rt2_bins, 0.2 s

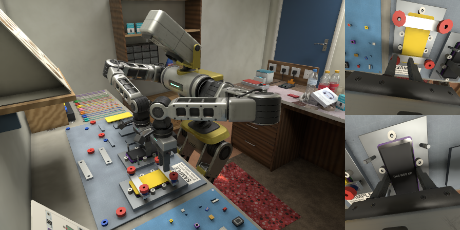R 332 81 900, 0 0 -100, -3 -100 0, 69. L 360 301 965, 1 0 -100, -11 -99 0, 27. Base. Camera 648 832 1425, -48 -77 -42, -84 54 -3

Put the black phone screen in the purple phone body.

0 128 128 125 128 128 128 107 128 128 128 128 128 128 192 128 128 128
